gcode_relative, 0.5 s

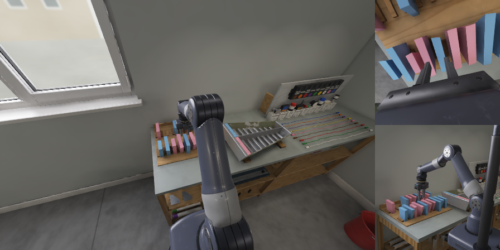R 616 -11 155, 3 -1 -100, 0 -100 1, 35. Base. Camera 23 132 760, 73 -20 -65, -26 -97 0

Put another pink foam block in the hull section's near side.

G91 G1 X5.7 Y34.3 Z-21.2 A0.1 B0.6 C0.0 S35.0
